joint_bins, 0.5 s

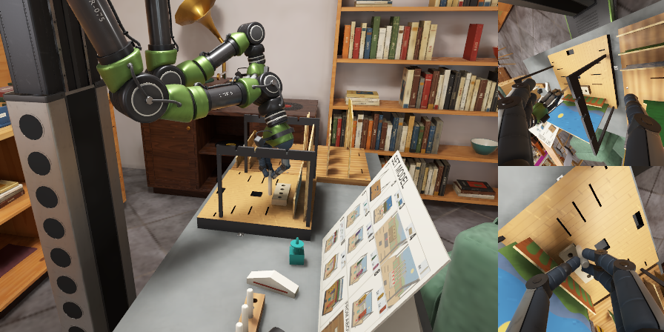R joints -49 15 78 -30 -86 -101, 424 121 115, -15 9 -99, -85 49 17, 1, tips 0 -9 146, 12 10 147, -12 8 147. L joints 47 -7 125 7 -106 -151, 318 379 249, 0 -56 -83, 36 77 -53, 126, tips 0 75 146, 12 -74 147, -12 -75 147. Torso joints 783. Base. Camera 564 -845 529, -19 91 -38, 98 21 0

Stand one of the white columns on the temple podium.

129 144 101 123 134 132 0 128 128 128 128 128 128 128 128 128 128 128 129 128 128 128 255 128 128 128 128 128 128 128 128 128 128 128 128 128
